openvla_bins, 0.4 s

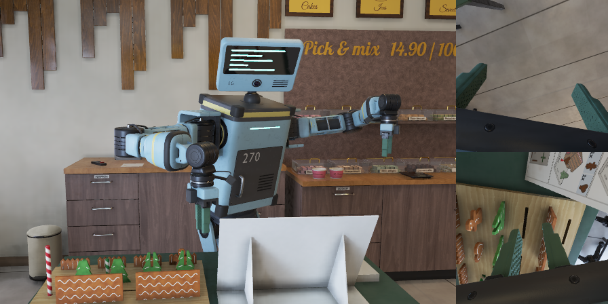R -72 214 1221, 0 99 12, 48 11 -87, 28. L 667 1 1795, -1 99 12, 48 -10 87, 110. Base. Camera 1367, 0 -99 -12

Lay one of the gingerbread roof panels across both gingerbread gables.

79 162 99 128 184 135 64 128 128 128 128 128 128 255 128 128 128
